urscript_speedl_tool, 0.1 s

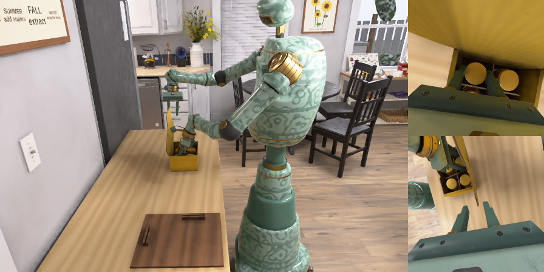R -188 505 1511, -2 93 -38, -100 -1 3, 34. L -153 669 1312, -45 89 1, 1 -1 100, 47. Base. Camera 1597, -1 39 92, 100 3 0

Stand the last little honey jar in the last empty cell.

speedl(in_tool([0.000, 0.000, 0.000, 0.00, 0.00, 0.00]), a=5) # right
rq_move(177) # right
speedl(in_tool([0.000, 0.001, 0.000, 0.07, 0.03, 0.04]), a=5) # left
rq_move(112) # left
set_base([0.000, 0.000, 0.00])
